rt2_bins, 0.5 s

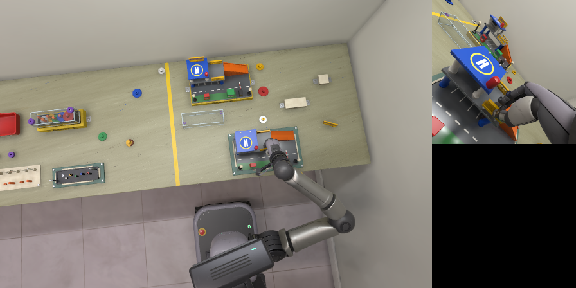R 461 -202 112, 6 3 -100, 100 -1 6, 1, tips 13 31 104, 20 44 106, 6 45 105, -8 36 46. Base. Camera 305 27 1319, 16 -1 -99, -11 -99 0

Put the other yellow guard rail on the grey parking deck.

0 127 128 124 131 123 126 255 128 128 128 129 129 128 128 128 128 128 128 128 128 128 128
